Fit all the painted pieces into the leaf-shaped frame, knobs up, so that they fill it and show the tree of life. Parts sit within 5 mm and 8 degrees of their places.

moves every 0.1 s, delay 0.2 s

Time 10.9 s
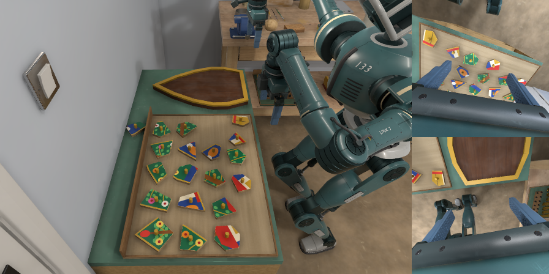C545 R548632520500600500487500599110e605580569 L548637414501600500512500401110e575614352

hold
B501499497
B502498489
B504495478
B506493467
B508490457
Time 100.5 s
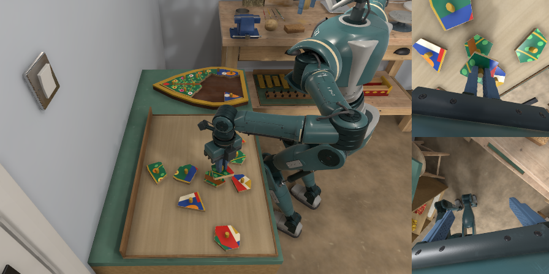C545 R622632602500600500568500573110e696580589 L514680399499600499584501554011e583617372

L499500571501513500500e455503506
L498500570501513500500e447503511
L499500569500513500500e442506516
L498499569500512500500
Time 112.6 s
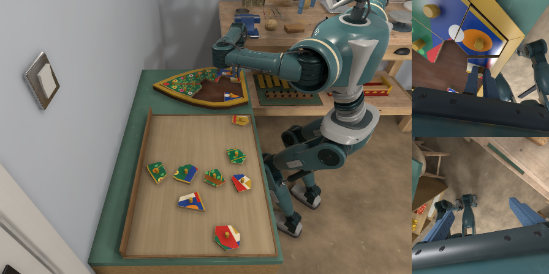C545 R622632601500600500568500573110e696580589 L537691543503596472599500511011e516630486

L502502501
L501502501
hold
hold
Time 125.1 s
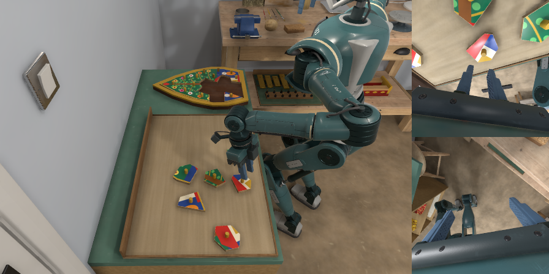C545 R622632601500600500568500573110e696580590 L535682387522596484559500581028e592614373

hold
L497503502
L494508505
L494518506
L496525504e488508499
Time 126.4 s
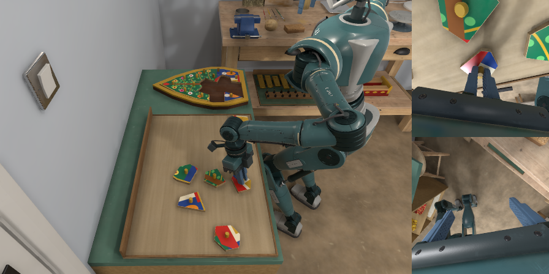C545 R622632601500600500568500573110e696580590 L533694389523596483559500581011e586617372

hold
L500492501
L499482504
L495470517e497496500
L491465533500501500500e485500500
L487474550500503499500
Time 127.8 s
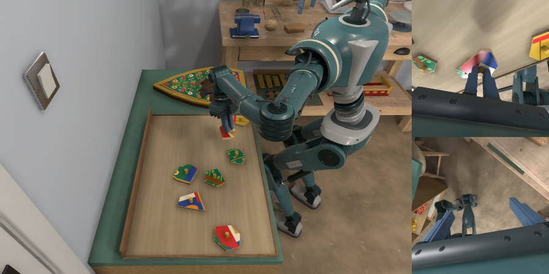C545 R622632601500600500568500573110e696580589 L521680448518596478576501565011e538620387

L495500570501511500500e448505561
L497500569501510500500e456502565
L498499569501510501500
L499500570500511501500
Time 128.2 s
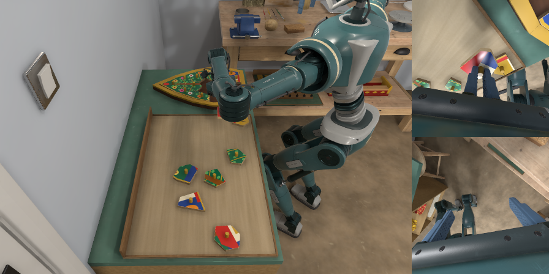C545 R622632602500600500568500573110e696580590 L519681473515596476584500554011e516623412

L501499570500511500500
L503500569501511500500
L504500569501511500500
L505500569501510501500
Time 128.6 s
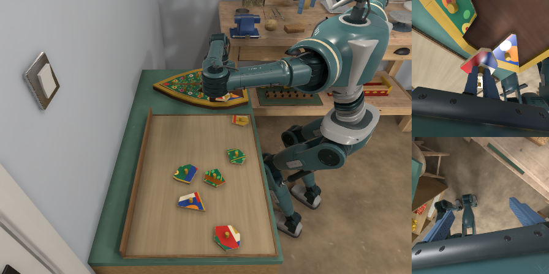C545 R622632602500600500568500573110e696580589 L519680502512596474592500540011e507625442

L506501568501508501500
L507505564501506501500
L507510556
L504515535
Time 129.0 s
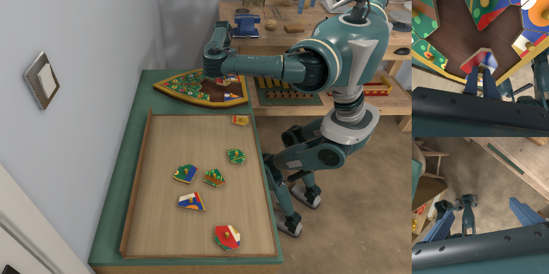C545 R622632602500600500568500573110e696580589 L523682534508596473596500528011e510626471

L501518516
L498513504
hold
hold
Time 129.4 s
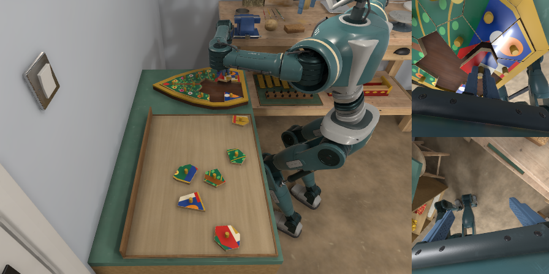C545 R622632601500600500568500573110e696580589 L524687541508596473596500528011e513629481

hold
L499501499500501500500
L499502499500502500500
L500503500
L500504500
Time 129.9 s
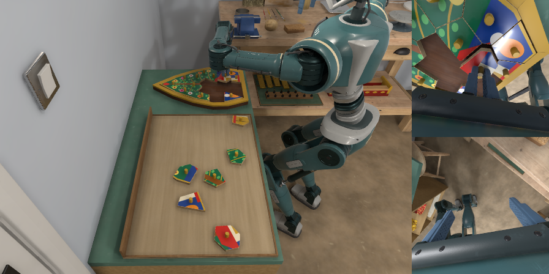C545 R622632601500600500568500573110e696580589 L523688540507596473596500527011e513629481

L500506500
L499507500
L499506502
L500505503
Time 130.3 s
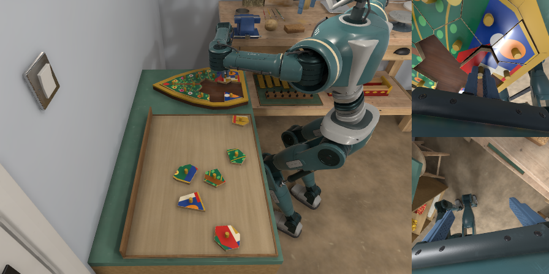C545 R622632601500600500568500573110e696580589 L523690540507596473596500527011e513630481

L500504502
L500502501
L500501501
hold
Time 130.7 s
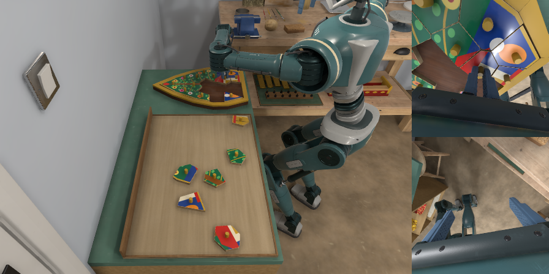C545 R622632602500600500568500573110e696580589 L523692541507596473596500527011e514631482

hold
hold
L500501500500500500517
hold
hold
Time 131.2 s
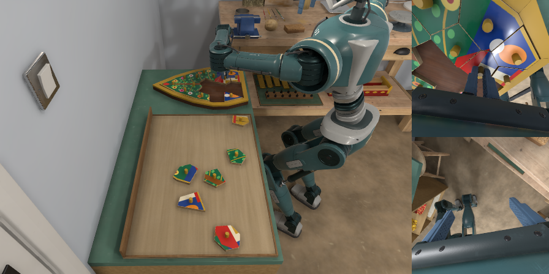C545 R622632601500600500568500573110e696580589 L523692541507596473596500527011e514631482

hold
hold
hold
L500495499
L500488498
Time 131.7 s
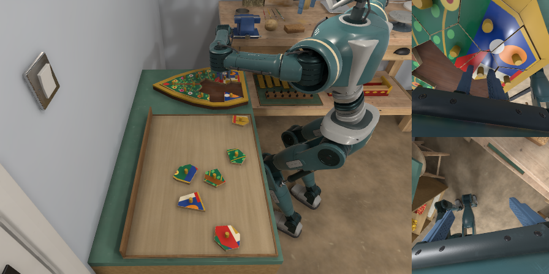C545 R622632601500600500568500573110e696580589 L523692541507596473596500527028e514631482

L497480489
L494475472e488485473
L491478455501500500500e483485453
L489490443
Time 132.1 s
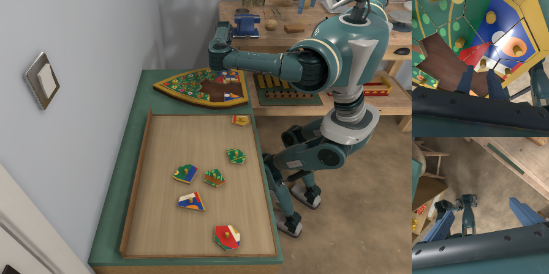C545 R622632602500600500568500573110e696580590 L522684536507596473596500526028e511627476

L487499436501500500500
L487499435502500500500
L488500434503500500500
L488501435503500500500
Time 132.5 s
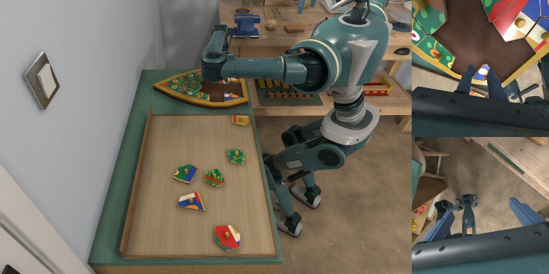C545 R622632602500600500568500573110e696580589 L517682511506597476596500526028e506625449

L487501436503500501500
L487501435503500501500
L487500435503500501500
L488500435503500500500
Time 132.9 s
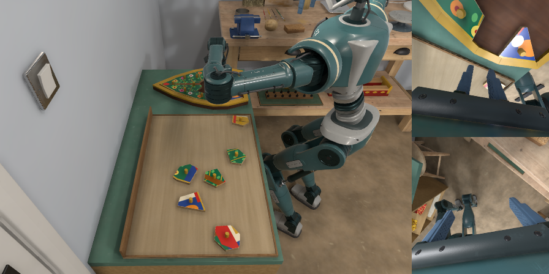C545 R622632601500600500568500573110e696581589 L511682480505598482596500526028e513624419

L487500435503499501500
L487501435503499501500
L487500435502500501500
L487500436502500501500
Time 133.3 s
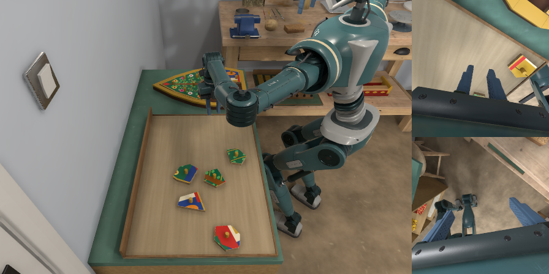C545 R622632601500600500568500573110e696581589 L507682456504599487596500527028e530622393

L487500435503500501500e549496467
L487500434503500501500e548498473
L487501435503500501500e541499481
L487501435503500501500e536497486
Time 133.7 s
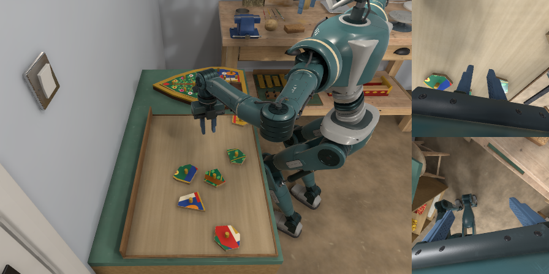C545 R622632601500600500568500573110e696580589 L502682429502600491596500527028e551620379

L487500436503500501500e529499490
L487500436503500501500e523500493
L488500435503500501500e518502495
L487500435502500501500e511504497
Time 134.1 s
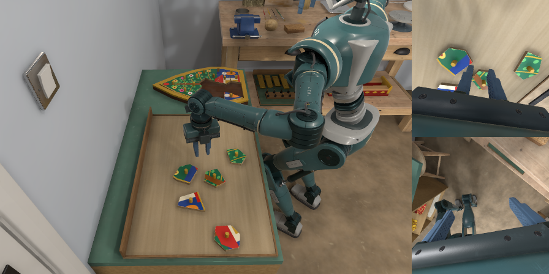C545 R622632601500600500568500573110e696580589 L496682399502600497596499527028e564619375

L487500437501500501500
L488501441501500501500
L491502452
L494503469
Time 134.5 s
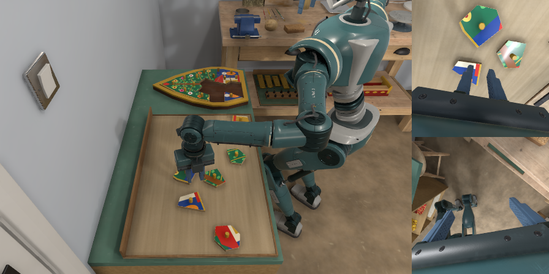C545 R622632601500600500568500573110e696580590 L491682376500600500596500528028e566620374

L496503485
L497502495
hold
L500500500
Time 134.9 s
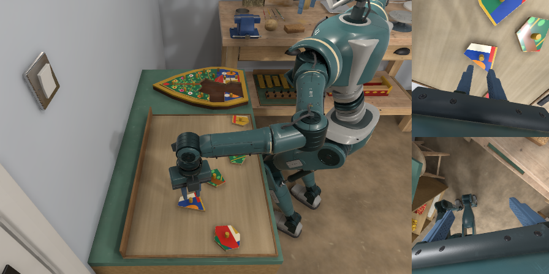C545 R622632601500600500568500573110e696580590 L490683367500600500596500528028e564620375

hold
hold
L499503504
L498508507e498504500
L497518508e496506500
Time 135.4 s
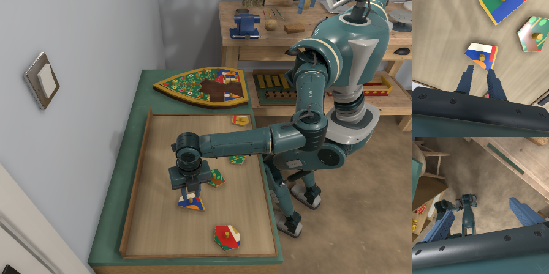C545 R622632601500600500568500573110e696580590 L490683367500600500596500528028e564620375

Re501501500 L498526507e495508501
L499526504
L499520502500500500472
L500512500
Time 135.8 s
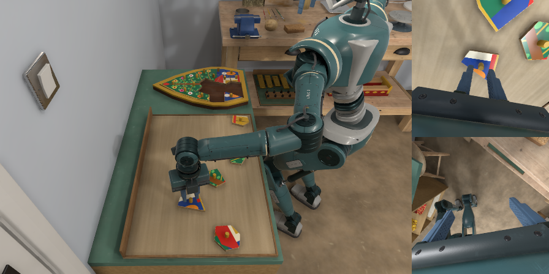C545 R622632601500600500568500573110e696580590 L489692370500600500596500528028e562623375

L500505500
hold
hold
hold
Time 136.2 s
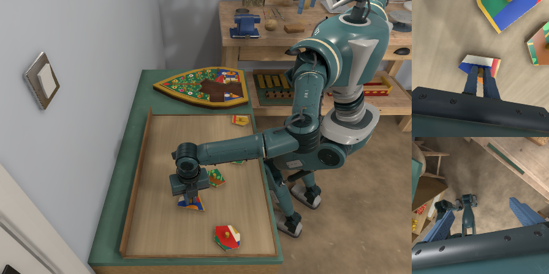C545 R622632601500600500568500573110e696580590 L489696370500600500596500528011e561623375

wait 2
L500492500
L500483500
L500474500
L501470501
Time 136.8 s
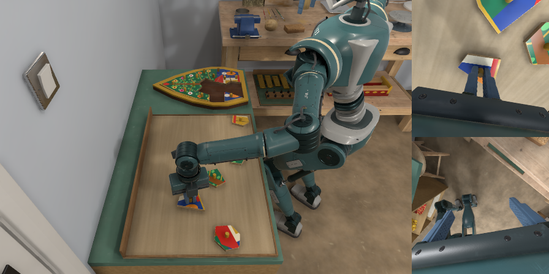C545 R622632601500600500568500573110e696580590 L489692370500600500596500528011e562622375

L502469506e506497498
L504471513
L509481532
L516492550500501500500
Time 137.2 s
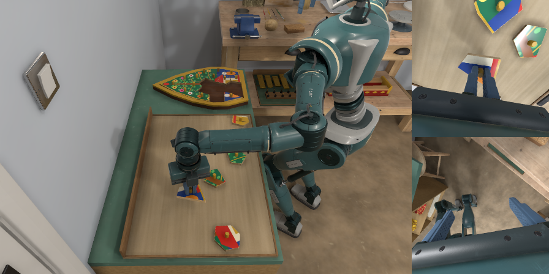C545 R622632601500600500568500573110e696580590 L490680373500600500596500528011e564620374

L519498561501503500500e509499498
L520500564501504500500e504503499
L521500566501505499500e499503500
L521500565501505499500e491501502
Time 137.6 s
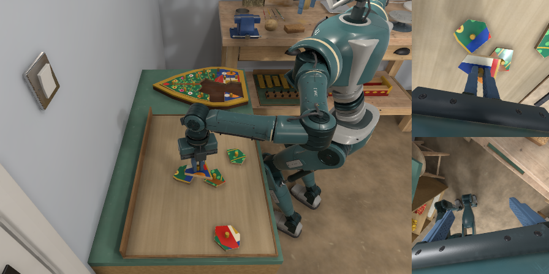C545 R622632601500600500568500573110e696580590 L497677396499600499597501524011e568619374

L520500565501505499500e486500503
L520501566501506500500e478500506
L521501566501506500500e472500509
L521500567501505500500e464500513
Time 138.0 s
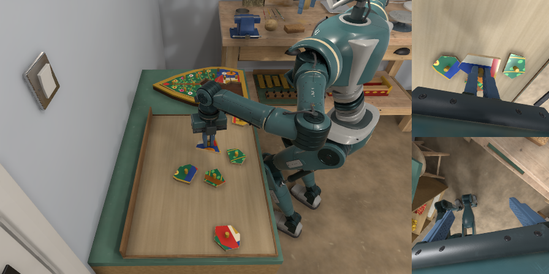C545 R622632601500600500568500573110e696580590 L505678422500600499599500517011e563619375

L521500566501505499500e456503519
L520500566501505499500e451504525
L520500565501505500500
L521500565500505500500
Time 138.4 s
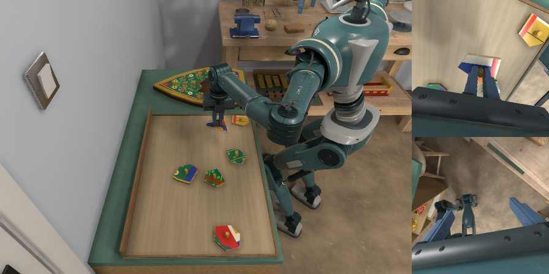C545 R622632601500600500568500573110e696580590 L513678450500600500600500509011e545620382

L521500564500506500500
L520500564501505499500
L520500565501505499500e453504564
L520499565500505500500e459501570
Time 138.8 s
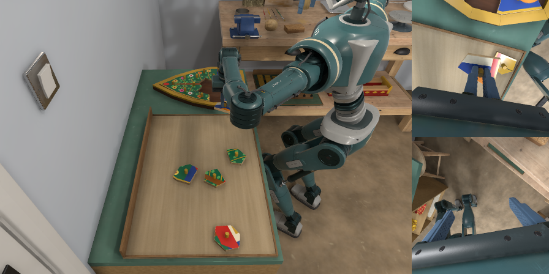C545 R622632601500600500568500573110e696580589 L522678477500600499600500502011e522622402

L520499565500505501500e467500572
L520502562501504500500e478502572
L518512556
L514522546501501500500
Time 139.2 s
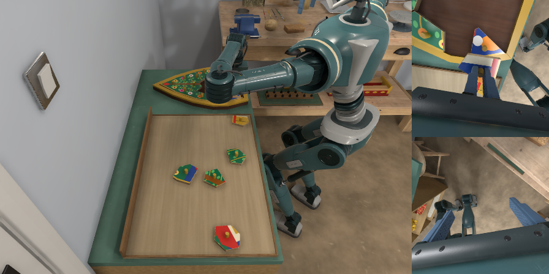C545 R622632602500600500568500573110e696580590 L530678504500600499600500495011e508623432

L508526528
L503521512
L500512502
hold
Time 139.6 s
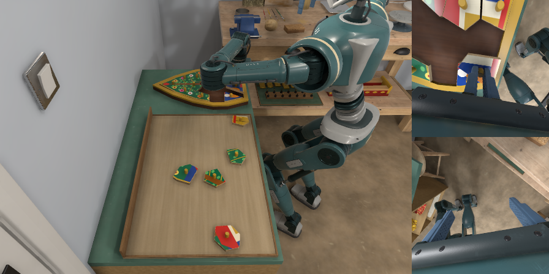C545 R622632602500600500568500573110e696580590 L534687517500600500600500494011e507627448

hold
hold
L499501500
L498502501
L498504501
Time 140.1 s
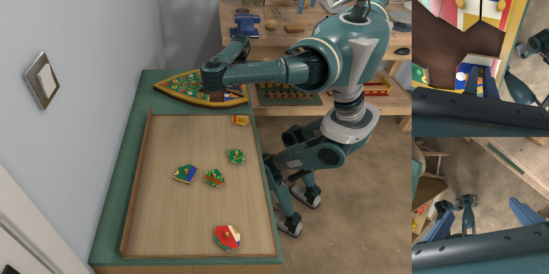C545 R622632601500600500568500573110e696580590 L534688517500600500600500494011e507628447

L499505500
L500506499
L501506499
L501506499
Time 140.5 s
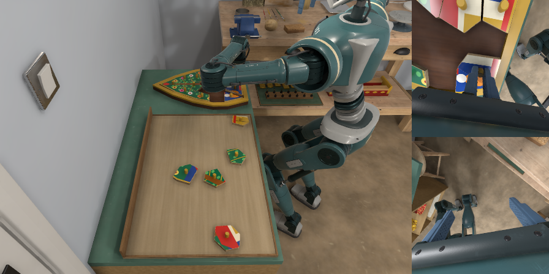C545 R622632601500600500568500573110e696580590 L534690517500600500600500494011e507629447

L501505498
L501503498
L501502498
hold
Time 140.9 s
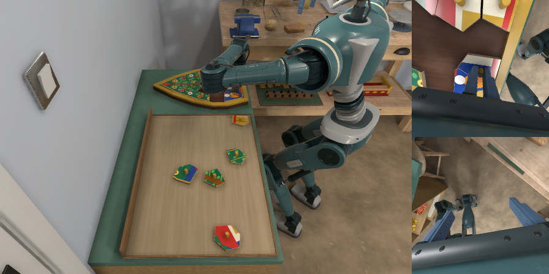C545 R622632601500600500568500573110e696580590 L534692516500600500600500494011e507630447

hold
hold
L500500500500500500517
hold
hold
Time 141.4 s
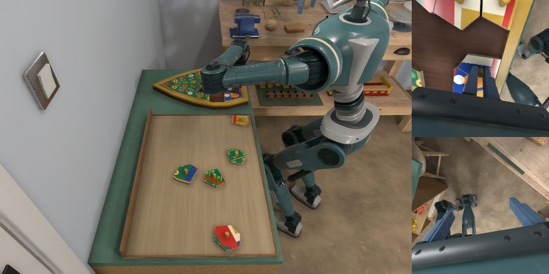C545 R622632601500600500568500573110e696580590 L534692516500600500600500494015e507630447

hold
L500496499
L500487498
L497479488
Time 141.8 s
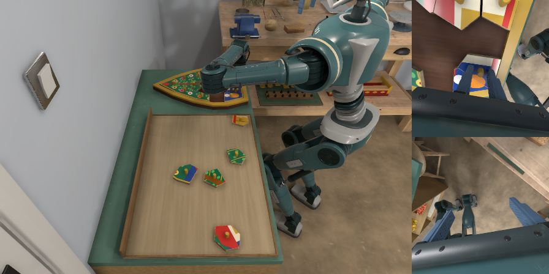C545 R622632602500600500568500573110e696580590 L534692516500600500600500494028e507630447

L492473471
L488478454
L485488441
L485498435499499499500
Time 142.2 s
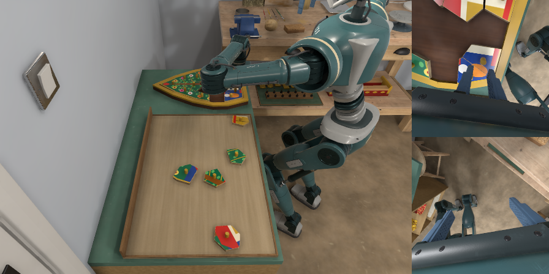C545 R622632602500600500568500573110e696580590 L532683508500600500600500494028e508625434

L484501432499498499500
L484501433
L485500434500499500500e553492433
L485500432e559493440
